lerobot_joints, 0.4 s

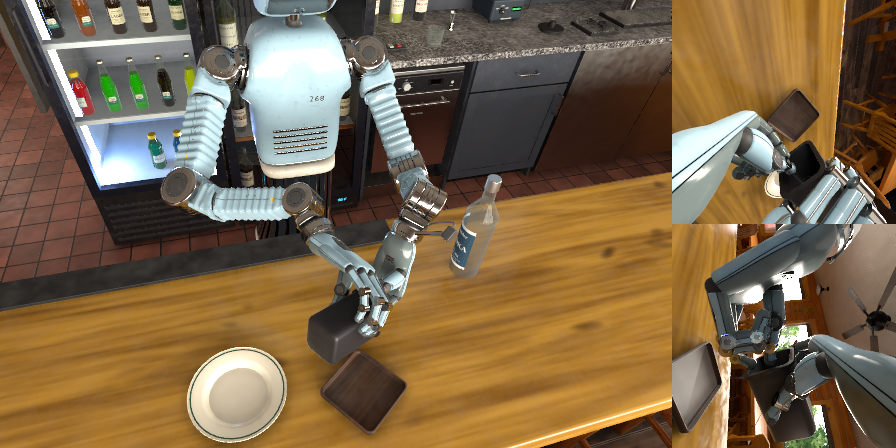R joints 52 31 -43 96 0 -55 11, 692 -30 182, 62 -43 -65, 72 64 26, 72, tips 16 42 128, 25 131 128, 6 131 128, -11 131 123, -28 128 106. L joints 46 17 -8 83 49 -79 143, 659 12 151, 49 -86 11, -17 2 99, 0, tips 18 -76 126, 17 -104 128, 7 -68 82, -9 -63 72, -21 -60 63. Torso joints 507. Camera 1117 -194 864, -68 21 -70, 26 96 3
{"right_j1.pos": 51.8, "right_j2.pos": 31.1, "right_j3.pos": -42.7, "right_j4.pos": 95.9, "right_j5.pos": 0.0, "right_j6.pos": -55.3, "right_j7.pos": 10.7, "right_grip.pos": 67, "right_thumb_x.pos": 16.4, "right_thumb_y.pos": 42.4, "right_thumb_z.pos": 128.3, "right_index_x.pos": 24.6, "right_index_y.pos": 130.9, "right_index_z.pos": 127.6, "right_middle_x.pos": 6.2, "right_middle_y.pos": 130.7, "right_middle_z.pos": 127.9, "right_ring_x.pos": -11.0, "right_ring_y.pos": 131.2, "right_ring_z.pos": 123.1, "right_little_x.pos": -27.7, "right_little_y.pos": 128.0, "right_little_z.pos": 105.7, "left_j1.pos": 45.8, "left_j2.pos": 16.6, "left_j3.pos": -8.1, "left_j4.pos": 83.0, "left_j5.pos": 49.0, "left_j6.pos": -78.7, "left_j7.pos": 143.5, "left_grip.pos": 0, "left_thumb_x.pos": 18.3, "left_thumb_y.pos": -75.5, "left_thumb_z.pos": 126.4, "left_index_x.pos": 16.6, "left_index_y.pos": -104.3, "left_index_z.pos": 127.5, "left_middle_x.pos": 6.8, "left_middle_y.pos": -68.3, "left_middle_z.pos": 82.0, "left_ring_x.pos": -9.3, "left_ring_y.pos": -63.2, "left_ring_z.pos": 71.8, "left_little_x.pos": -20.6, "left_little_y.pos": -60.5, "left_little_z.pos": 62.8, "t1.pos": 507.3}

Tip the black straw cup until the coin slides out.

{"right_j1.pos": 52.8, "right_j2.pos": 30.5, "right_j3.pos": -45.2, "right_j4.pos": 96.5, "right_j5.pos": -4.3, "right_j6.pos": -57.5, "right_j7.pos": 8.6, "right_grip.pos": 52, "right_thumb_x.pos": 16.3, "right_thumb_y.pos": 60.8, "right_thumb_z.pos": 128.5, "right_index_x.pos": 23.7, "right_index_y.pos": 112.6, "right_index_z.pos": 126.5, "right_middle_x.pos": 5.8, "right_middle_y.pos": 120.9, "right_middle_z.pos": 127.4, "right_ring_x.pos": -10.5, "right_ring_y.pos": 127.1, "right_ring_z.pos": 123.0, "right_little_x.pos": -27.6, "right_little_y.pos": 127.8, "right_little_z.pos": 105.8, "left_j1.pos": 45.8, "left_j2.pos": 16.6, "left_j3.pos": -8.1, "left_j4.pos": 83.1, "left_j5.pos": 49.0, "left_j6.pos": -78.7, "left_j7.pos": 143.5, "left_grip.pos": 0, "left_thumb_x.pos": 16.2, "left_thumb_y.pos": -74.6, "left_thumb_z.pos": 126.4, "left_index_x.pos": 16.2, "left_index_y.pos": -102.9, "left_index_z.pos": 127.3, "left_middle_x.pos": 7.0, "left_middle_y.pos": -69.1, "left_middle_z.pos": 81.9, "left_ring_x.pos": -9.2, "left_ring_y.pos": -63.6, "left_ring_z.pos": 71.5, "left_little_x.pos": -20.1, "left_little_y.pos": -60.7, "left_little_z.pos": 63.4, "t1.pos": 507.4}
